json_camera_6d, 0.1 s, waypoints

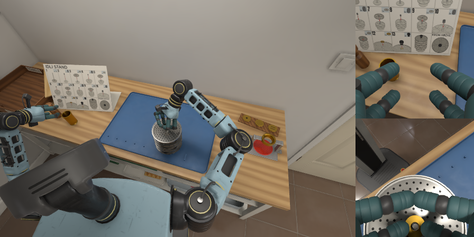R -78 41 810, -45 76 46, -57 -64 51, 0, tips 19 -7 108, 19 6 107, -19 14 110, -19 -14 110. L -617 -40 834, 7 -23 97, 100 3 -6, 34, tips 19 25 131, 19 -25 131, -19 -26 131, -19 26 131. Base. Camera 892, -4 -60 -80
{"right": {"position": [-0.078, 0.041, 0.810], "rotation": [-0.685, 0.037, -0.727, -0.573, -0.644, 0.507], "gripper": 0.000, "thumb": [0.019, -0.007, 0.108], "index": [0.019, 0.006, 0.107], "middle": [-0.019, 0.014, 0.110], "ring": [-0.019, -0.014, 0.110]}, "left": {"position": [-0.617, -0.040, 0.834], "rotation": [0.011, -0.973, -0.229, 0.998, 0.026, -0.062], "gripper": 0.034, "thumb": [0.019, 0.025, 0.131], "index": [0.019, -0.025, 0.131], "middle": [-0.019, -0.026, 0.131], "ring": [-0.019, 0.026, 0.131]}, "base": [0.000, 0.000, 0.000]}

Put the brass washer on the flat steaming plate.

{"right": {"position": [-0.075, 0.045, 0.815], "rotation": [-0.689, 0.034, -0.724, -0.568, -0.647, 0.510], "gripper": 0.000, "thumb": [0.019, -0.008, 0.108], "index": [0.019, 0.006, 0.108], "middle": [-0.019, 0.010, 0.108], "ring": [-0.019, -0.010, 0.107]}, "left": {"position": [-0.617, -0.040, 0.834], "rotation": [0.012, -0.973, -0.229, 0.998, 0.027, -0.061], "gripper": 0.034, "thumb": [0.019, 0.025, 0.131], "index": [0.019, -0.025, 0.131], "middle": [-0.019, -0.026, 0.131], "ring": [-0.019, 0.026, 0.131]}, "base": [0.000, 0.000, 0.001]}
